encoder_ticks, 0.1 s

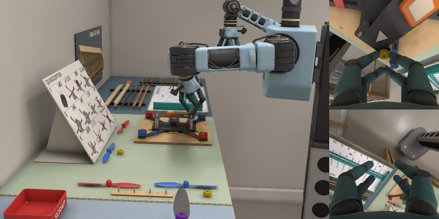R joints 117 98 -90 120 -79 115 70, 325 -424 254, 0 0 -100, -70 71 0, 42, tips 19 -29 131, 19 29 131, -19 29 131, -19 -29 131. L joints 86 21 -95 98 -80 70 45, 388 -51 89, -18 -30 -94, 87 -50 -1, 16, tips 18 16 130, 19 -16 131, -19 -5 127, -19 7 127. Torso joints 720. Base. Camera 9 1534 509, 29 -92 -26, -95 -31 2
3380,3161,1022,3416,1145,3351,2846,42,19,-29,131,19,29,131,-19,29,131,-19,-29,131,3026,2283,971,3165,1141,2843,2556,16,18,16,130,19,-16,131,-19,-5,127,-19,7,127,720,0,0,2048

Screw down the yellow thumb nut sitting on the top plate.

3380,3161,1021,3416,1146,3351,2846,42,19,-30,131,19,29,131,-19,29,131,-19,-29,131,3014,2193,991,3031,1210,3003,2099,1,18,5,126,19,3,123,-19,1,123,-19,-1,123,720,0,0,2048
